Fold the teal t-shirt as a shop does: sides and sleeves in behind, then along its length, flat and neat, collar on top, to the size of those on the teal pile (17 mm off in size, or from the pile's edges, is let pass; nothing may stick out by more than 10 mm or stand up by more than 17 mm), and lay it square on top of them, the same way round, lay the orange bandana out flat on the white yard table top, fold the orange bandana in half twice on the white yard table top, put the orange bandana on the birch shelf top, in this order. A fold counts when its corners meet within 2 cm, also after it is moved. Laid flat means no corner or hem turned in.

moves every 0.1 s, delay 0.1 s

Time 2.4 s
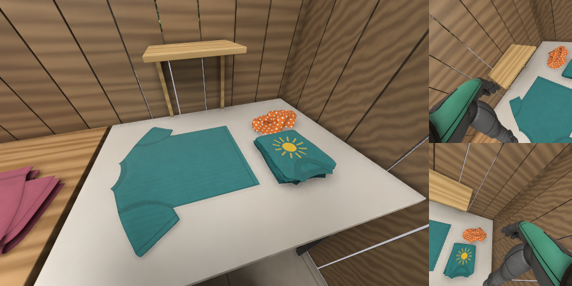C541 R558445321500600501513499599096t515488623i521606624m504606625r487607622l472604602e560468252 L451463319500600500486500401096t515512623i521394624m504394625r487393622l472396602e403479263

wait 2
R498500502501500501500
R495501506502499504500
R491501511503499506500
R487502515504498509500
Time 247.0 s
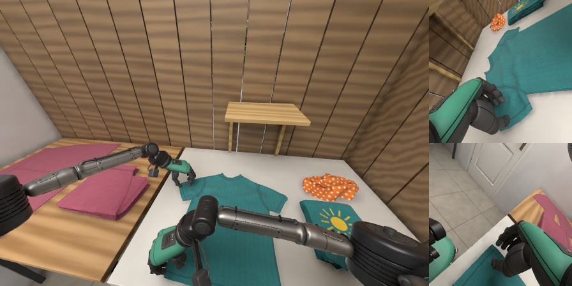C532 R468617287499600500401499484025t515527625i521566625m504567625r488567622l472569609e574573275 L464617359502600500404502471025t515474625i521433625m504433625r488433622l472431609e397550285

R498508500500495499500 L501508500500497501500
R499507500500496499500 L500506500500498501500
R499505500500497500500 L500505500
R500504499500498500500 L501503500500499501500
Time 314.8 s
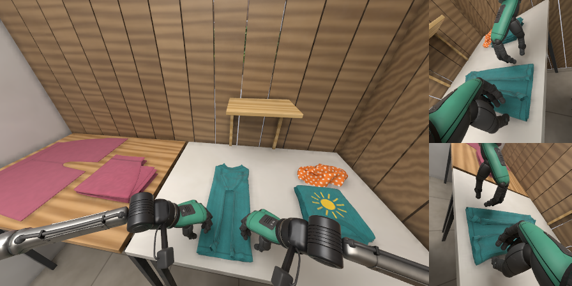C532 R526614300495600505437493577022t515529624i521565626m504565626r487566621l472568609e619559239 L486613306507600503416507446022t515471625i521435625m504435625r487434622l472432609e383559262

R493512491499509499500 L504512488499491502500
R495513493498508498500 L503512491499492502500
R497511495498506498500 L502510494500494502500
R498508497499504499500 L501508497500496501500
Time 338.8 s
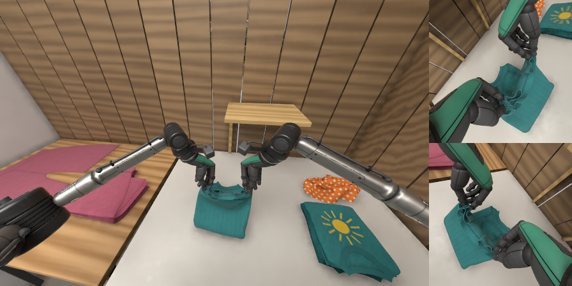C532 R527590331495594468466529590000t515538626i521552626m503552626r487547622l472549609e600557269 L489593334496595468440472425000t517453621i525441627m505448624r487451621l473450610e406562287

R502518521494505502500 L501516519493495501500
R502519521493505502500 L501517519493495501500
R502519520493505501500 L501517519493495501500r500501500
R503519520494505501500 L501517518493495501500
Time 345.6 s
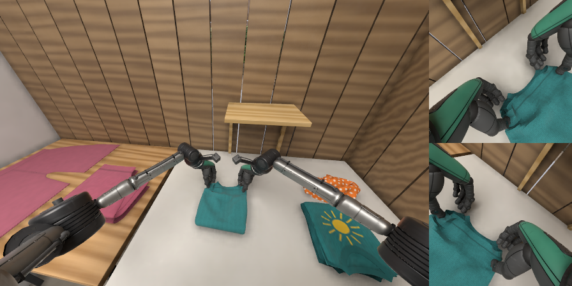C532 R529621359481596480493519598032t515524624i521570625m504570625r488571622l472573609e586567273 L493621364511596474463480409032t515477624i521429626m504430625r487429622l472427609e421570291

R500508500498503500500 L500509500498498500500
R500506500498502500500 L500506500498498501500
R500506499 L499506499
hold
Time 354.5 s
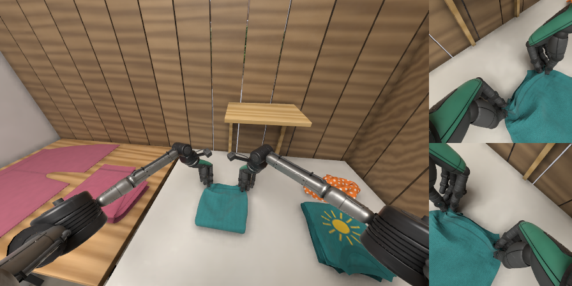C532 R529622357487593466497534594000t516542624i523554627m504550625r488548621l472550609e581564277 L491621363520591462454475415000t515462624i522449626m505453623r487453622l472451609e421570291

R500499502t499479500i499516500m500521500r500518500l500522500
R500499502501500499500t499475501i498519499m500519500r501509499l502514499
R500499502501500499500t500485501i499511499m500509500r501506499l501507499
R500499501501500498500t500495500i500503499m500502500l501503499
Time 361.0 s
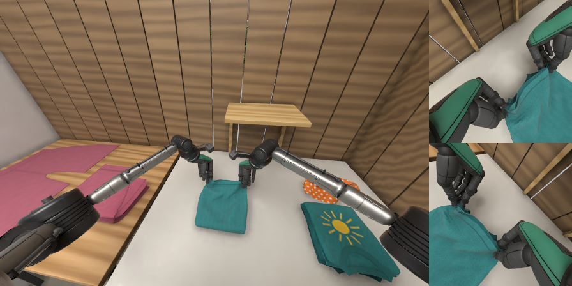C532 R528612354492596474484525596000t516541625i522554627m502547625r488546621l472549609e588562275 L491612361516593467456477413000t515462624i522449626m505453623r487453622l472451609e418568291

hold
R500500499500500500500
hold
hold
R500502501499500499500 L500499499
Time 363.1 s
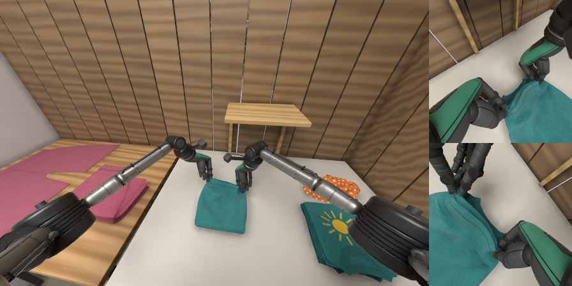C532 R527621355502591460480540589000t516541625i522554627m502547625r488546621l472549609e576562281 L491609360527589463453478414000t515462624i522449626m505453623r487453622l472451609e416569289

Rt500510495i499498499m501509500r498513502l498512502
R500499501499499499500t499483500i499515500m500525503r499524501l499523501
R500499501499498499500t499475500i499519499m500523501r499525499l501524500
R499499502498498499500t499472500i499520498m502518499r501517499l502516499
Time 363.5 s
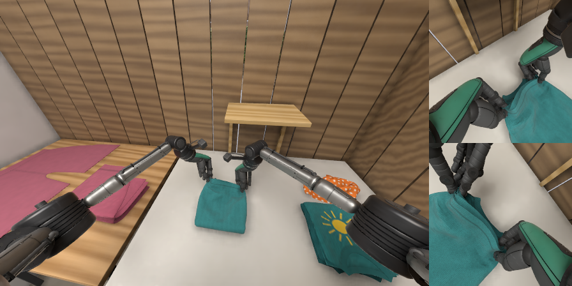C532 R527621355503591458479541589011t516536624i521561627m502562627r486564623l470566611e575561281 L491609360527589463453478414000t515462624i522449626m505453623r487453622l472451609e416569290

R500498502t500486500i500512498m502511498r501509499l502508499
R500498503499499499500t500497500i500504499m501506500l501504499
R500497503499499498500
R499497504499498498500
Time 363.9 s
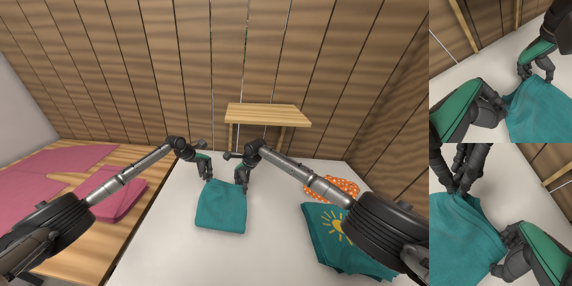C532 R528620356505590456478543587045t515516624i521577625m504577625r487577622l473578609e573560282 L491609360527589463453478414000t515462624i522449626m505453623r487453622l472451609e416569290

R500497505499498499500
R499496507499499499500
R498495509499499499500
R497495510499499499500
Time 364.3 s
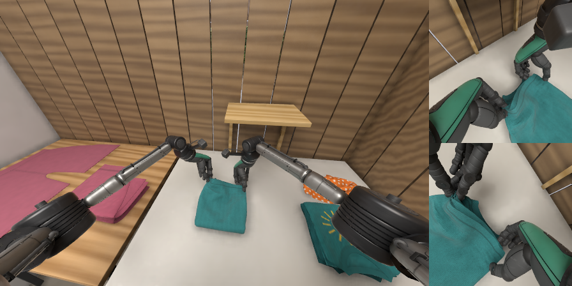C532 R527619358507589455477545586044t515517624i521576625m504577626r487577622l473579609e569558284 L491609360527589463453478414000t515462624i522449626m505453623r487453622l472451609e416569290

R497496509499499499500
R497497509499499499500
R497499507499498498500
R497501506499498498500
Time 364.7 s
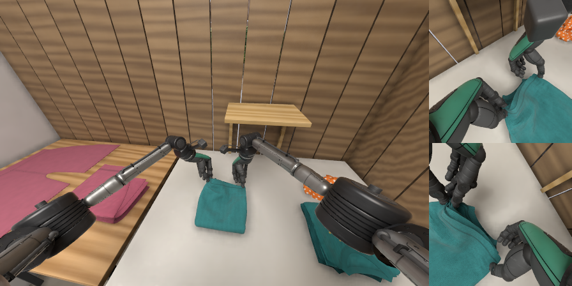C532 R526618362509588453476547585044t515517624i521576625m504577626r487577622l473579609e561555286 L491609360527589463453478414000t515462624i522449626m505453623r487453622l472451609e416569290

R497502505
R497504504499499499500
R497504503
R498503502
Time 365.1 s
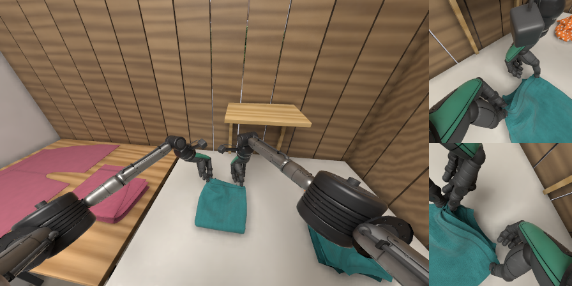C532 R525619364512587452475549583044t515517624i521576625m504577626r487577622l473579609e551552287 L491609360527589463453478414000t515462624i522449626m505453623r487453622l472451609e416569289

R499503501500500499500
hold
hold
R500500500500499500500
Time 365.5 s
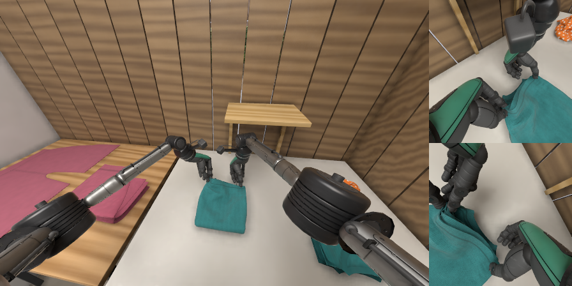C532 R525620364512587452476550583044t515517624i521576625m504577626r487577622l473579609e544549287 L491609360527589463453478414000t515462624i522449626m505453623r487453622l472451609e416569290

hold
hold
R501497500500502500500t500497500i500503500m500502500r500503500l500503500e510502501 L500501500
R501495498500503500500t500496500i500504500m500504500r500504500l500504500e525505502 L500503500
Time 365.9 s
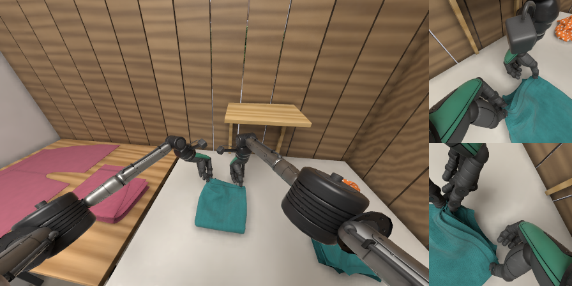C532 R524620364513587452475550583044t515517624i521576625m504577626r487577622l473579609e543549287 L491609360527589463453478414000t515462624i522449626m505453623r487453622l472451609e416569289

R503495495500504500500m500503500 L501505500
R504495491500505500500 L502506501
R504495490500506500500 L501508501499500499500
R503496490500507500500 L501509501
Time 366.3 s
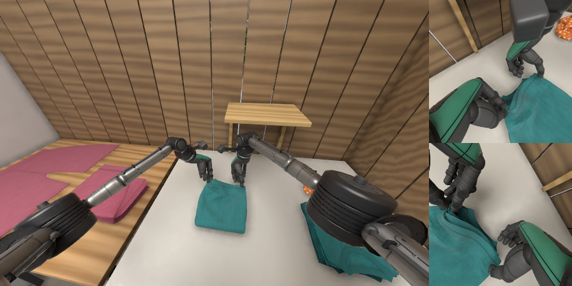C532 R525618362510587452480549585051t515514624i521580625m504580626r487581622l473583609e555551288 L492611360527589463453478414000t515461624i522449626m505453623r487453622l472451609e416569289

R502497491500508500500 L500509501
R501499492500508500500 L501509501500500499500
R501501493500507500500 L501509501
R500504493500507500500 L501509501
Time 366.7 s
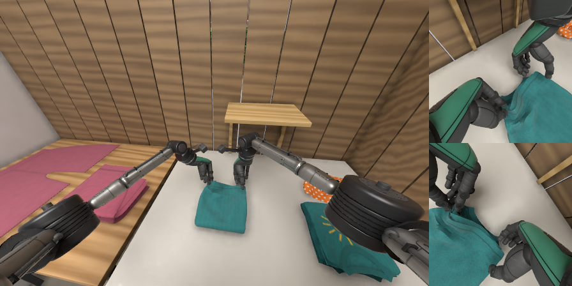C532 R526617359505587451490549587051t515513624i521580625m504580626r487581622l473583609e564553286 L492615361528588462453478415000t515461624i522449626m505453623r487453622l472451609e418571289

R500506495500508499500 L501509501500500499500
R499508496500508499500 L501509501
R500508498500507500500 L501508501
R501507500501506500500 L501507501
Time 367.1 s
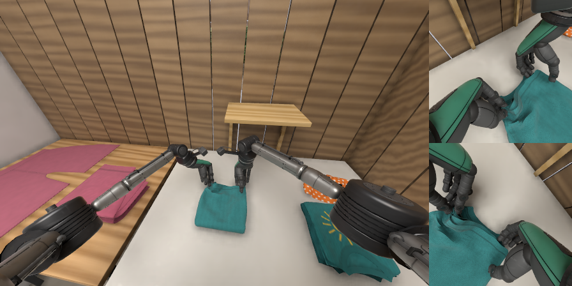C532 R526620357500587451499549587051t515513624i521580625m504580626r487581622l473583609e567555285 L492619362529588462453478415000t515461624i522449626m505453623r487453622l472451609e419572289

R501504501501504500500 L501506501
R500503500500503500500 L501504500
hold
hold
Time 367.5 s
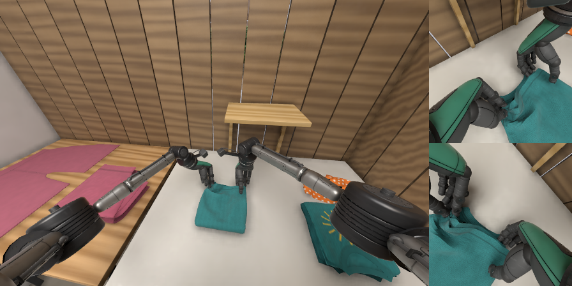C532 R526621357497588452504548587051t515513624i521579625m504580626r487581622l473583609e567556285 L493621362529588462453478415000t515461624i522449626m505453623r487453622l472451609e420573289

Ri500502501 L500500500
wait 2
R501502498502500500500
R502503497505500499500i500503500
R502504496508500499500
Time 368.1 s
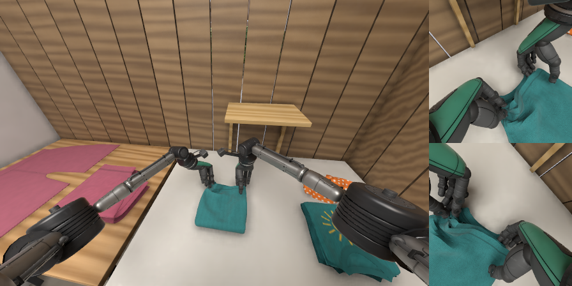C532 R526621357497589454505546589051t515513624i521579626m504580626r487581622l473583609e568556285 L493621362529588462453478415000t515461624i522449626m505453623r487453622l472451609e420573289

R503504496510500499500i500504500
R503504495511500500500
R503505495510500500500i500505500
R503505495510500499500
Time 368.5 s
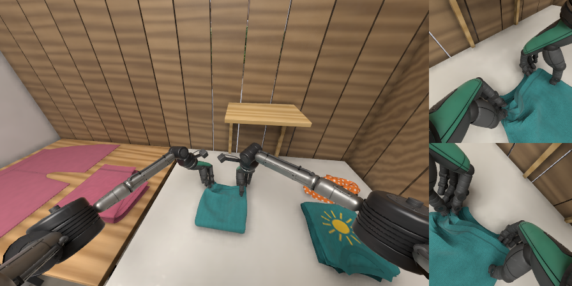C532 R527622356498594467505533594051t515513624i521579625m504580626r487581622l473583609e577559282 L493621362529588462453478415000t515461624i522449626m505453623r487453622l472451609e420573289

R503505495510500499500e517502492
R503505496508500499500i500505501
R503504497505500500500
R502504498502500500500
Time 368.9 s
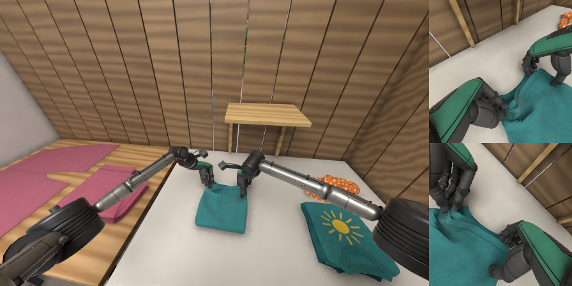C532 R527623356499598480505520598052t515513624i521580625m504580626r487581622l473583609e584560279 L493621362529588462453479415000t515461624i522449626m505453623r487453622l472451609e420573289

hold
hold
R501504498498500500500t500502500i499501500m500498500r500498500l500499500
R502504498497500500500t500505500i500496500m500495500r500495500l500495500
R502504497496500500500m500495500
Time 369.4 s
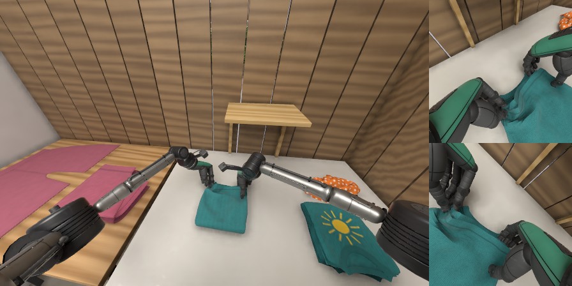C532 R527623355498598482505518598052t515514624i521581626m504580626r487581622l473583609e585560278 L493621362529588462453479415000t515461624i522449626m505453623r487453622l472451609e420573289

R501504496496500500500t500505500i500495500m500494500r500495500l500495500
R500504495496500500500t500504500i500494500m500494500r500495500l500495500
R500504495495500500500t499504500i500494500m500494500r500495500l500495500
R500504496495500500500t499504500i500494500m500494500r500495500l500495500
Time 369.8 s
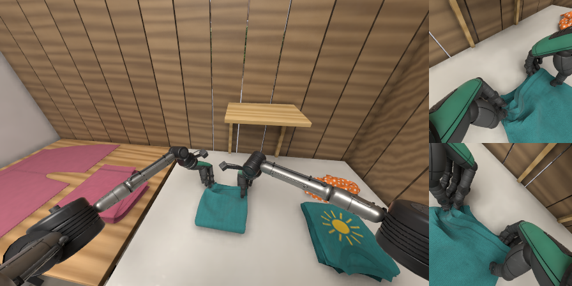C532 R528623354498598478505522598040t516519624i521576626m504573626r487574622l473576609e585560278 L493621362529588462453478415000t515461624i522449626m505453623r487453622l472451609e420573289

R500504496496500501500t500504500i500495500m500494500r500495500l500495500
R501504496496500501500t500505500i500495500m500494500r500495500l500495500
R501503496495499501500t500505500i500495500m500494500r500495500l500495500
R501503497494499501500t500505500i500496501m500494500r500495500l500495500
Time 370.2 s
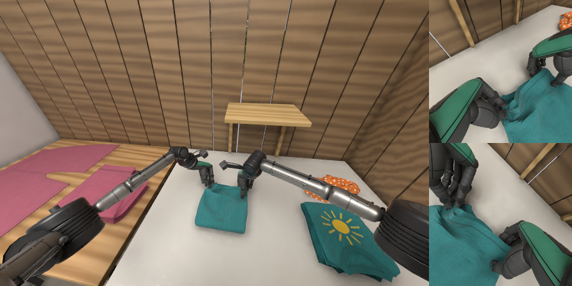C532 R528624353496596474505526596028t515523625i521567625m504565626r487568622l472570609e584560278 L493621362529588462453478415000t515461624i522449626m505453623r487453622l472451609e420573289

R500503497494500501500t500505500i500496501m500494500r500495500l500495500
R500503497494500501500t500506499i500496500m500494499r500495500l500495500
R500503496494499501500t499506500i500495500m500493499r500495500l500495500
R500503496494499501500t499506500i500495500m500494499r500494500l500495500
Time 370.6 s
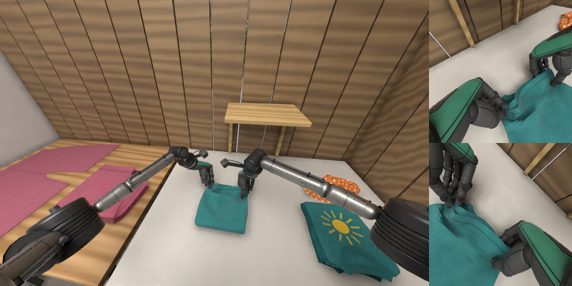C532 R528624352495594467504533594016t516528625i521560625m504559626r487562622l472563609e583560279 L493621362529588462453478415000t515461624i522449626m505453623r487453622l472451609e420573289

R500502497494500501500m500494500r500494500l500495500
R500502497494500501500t500507499i500496500m500494499r500494500l500495500
R500502497495500501500t500509499i500495500m500493499r500494500l500495500
R500502497496499501500t500504499i500495500m500493499r500494500l500494500
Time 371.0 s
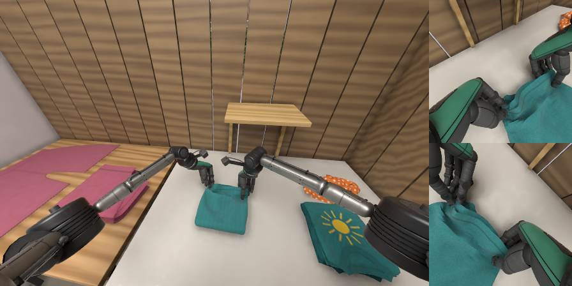C532 R528624351493591460503541591009t515530625i521555625m504554626r487554622l472557609e581560280 L493621362529588462453478415000t515461624i522449626m505453623r487453622l472451609e420573289

Ri500494499r501494500l500494500
Rt500507498m501496498l501495500
Rt501523494i499492497m501494497
Rt503537486i498485493m501491495
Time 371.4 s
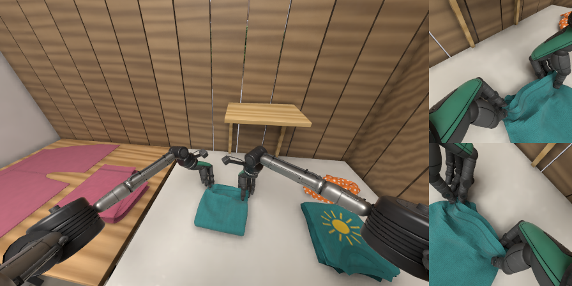C532 R528625350493590457502544590006t516529626i521551626m503550627r488547622l472550610e580560280 L493621362529588462453478415000t515461624i522449626m505453623r487453622l472451609e420573289

Rt505545477i498480489m501488492
Rt505545477i497478489m502487492
hold
hold
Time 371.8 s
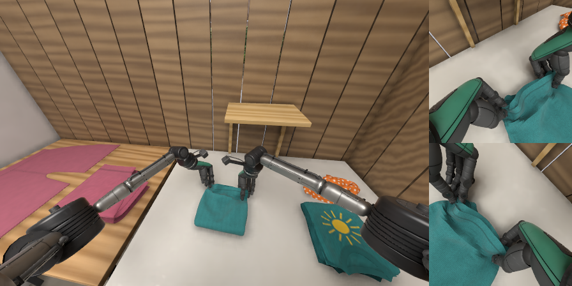C532 R527624350493590456502544590003t516533625i521551626m506551626r488547622l473549609e580560280 L493621362529588462453478415000t515461624i522449626m505453623r487453622l472451609e420573289

Rm502486493
hold
R500500500501500500500 L500499500
R500499500 L500497500
R500496499502499500500 L499494500
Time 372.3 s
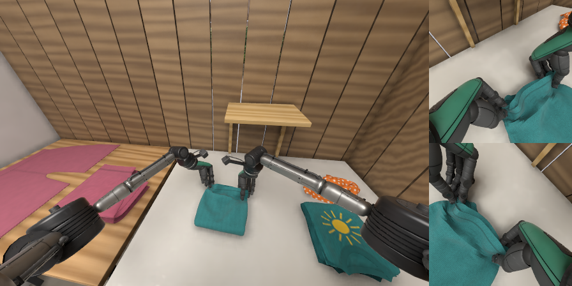C532 R527624350493590457502544590002t516533625i522551626m502550626r488547622l473549609e580560280 L493621362529588462453478415000t515461624i522449626m505453623r487453622l472451609e420573289

R500492498503498501500 L499491499500500501500
R500489498504498502500 L499490498501500502500
R500487497504498502500 L500489498501500503500
R500487497504498502500 L499488498501500503500
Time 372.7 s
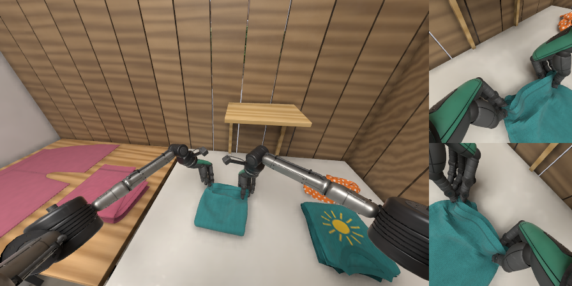C532 R527622349493591460500540592002t516534625i522552626m502550626r488547622l473549609e583560279 L493618361528588462453478414000t515461624i522449626m505453623r487453622l472451609e419572289

R500487497504498502500 L499487497501500502500
R500487497504498502500 L499488497501500502500
R500487496504498502500e512494496 L499489496501500502500
R499487496504497502500 L499489496501500503500e494493502
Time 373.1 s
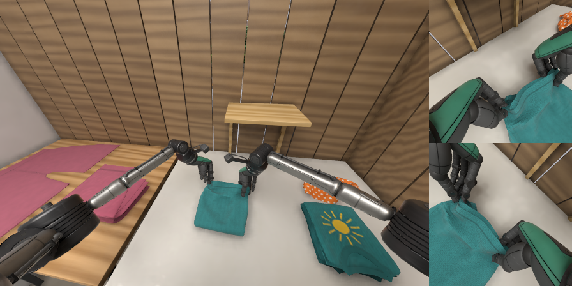C532 R527617348491593465496534594002t516534625i522552626m502550626r488547622l473549609e587559277 L492613360525590463454478414000t515461624i522449626m505453623r487453622l472451609e418570289

R500488496504497502500 L499489496501500503500
R500489496503498501500 L500489497
R501492497503499501500 L500492497500500501500
R499495498 L500495497
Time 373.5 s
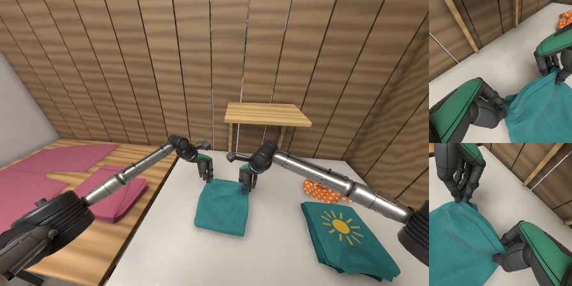C532 R527612347490595470492529595002t516534625i522552626m502550626r488547622l473549609e592557275 L492609359522591465455478414000t515461624i522449626m505453623r487453622l472451609e416568290

hold
R500499500i497476488
hold
hold
hold
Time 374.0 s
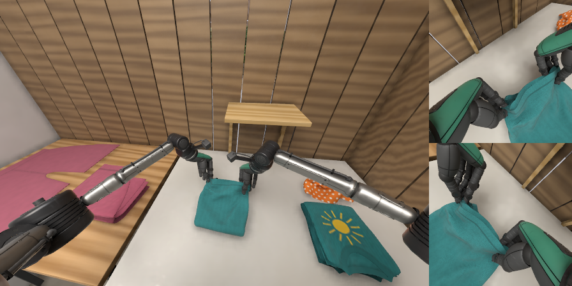C532 R527611347490595472492527596002t516534625i521552626m502550626r488547622l473549609e593557274 L492608358522591465455477414000t515461624i522449626m505453623r487453622l472451609e415568290

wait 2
R500496498501500500500 L499496499501501501500
R500493497 L499491496502501501500
R499487494502499500500 L499485493503501501500
R498483492503499500500 L499482490504501501500
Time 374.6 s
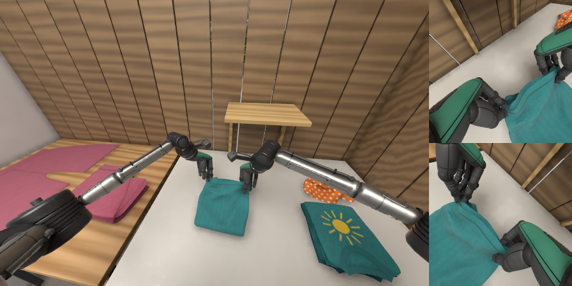C532 R527609346490596473492526596002t516534625i521552626m502550626r488547622l473549609e593556274 L491606357521592466454478414000t515461624i522449626m505453623r487453622l472451609e414567290

R498480489504499501500 L498478488504502501500
R499479488504500501500 L498476486505502501500
R498479487504500500500 L498476484505502501500
R498479486504499500500 L498477483505502502500
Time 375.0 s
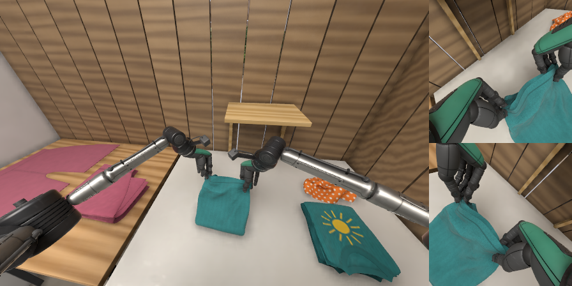C532 R526601342489597478491521597002t516534625i521552626m502550626r488547622l473549609e597555272 L491597353519594472453483413000t515461624i522449626m505453623r487453622l472451609e410565288

R498480485505499500500 L497479483504502502500
R498480485505499501500 L497479483505502501500
R498482484504500500500 L497480482505502501500
R497482484504500500500e509492494 L497480480505503501500
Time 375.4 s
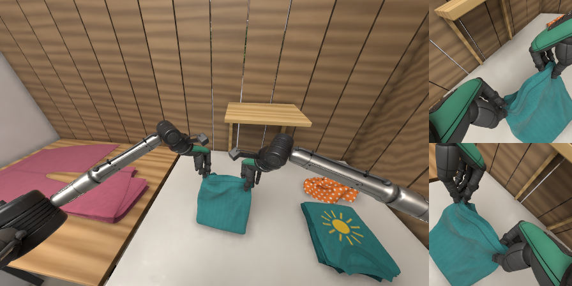C532 R526593336489598485490514599002t516534625i521553626m502550626r488547622l473549609e601553269 L489589346516596478451489414000t515461624i522449626m505453623r487453622l472451609e405563286

R497483483505500500500 L497482479505503501500
R497484482505499500500 L496483479506503501500
R497486481505499500500m503486492 L497484479506503501500
R497486482505500500500 L497485480505503501500
